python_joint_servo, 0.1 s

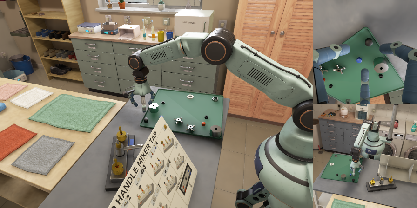R joints 6 52 57 1 67 54, 651 -61 121, 0 1 -100, 50 -87 -1, 60, tips 0 -38 140, 33 19 140, -33 19 140. Torso joints 312. Base. Camera 262 685 738, 32 -75 -59, -93 -36 -5
arm.servo_j([0.097, 0.902, 0.990, 0.021, 1.168, 0.944])
arm.gripper.move(0.060)
arm.move_thumb(0.000, -0.038, 0.140)
arm.move_index(0.033, 0.019, 0.140)
arm.move_middle(-0.033, 0.019, 0.140)
torso.move(0.312)
base.move(0.000, 0.000, 0.000)

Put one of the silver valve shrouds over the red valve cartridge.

arm.servo_j([0.182, 0.945, 0.956, 0.026, 1.152, 0.935])
arm.move_middle(-0.033, 0.020, 0.140)
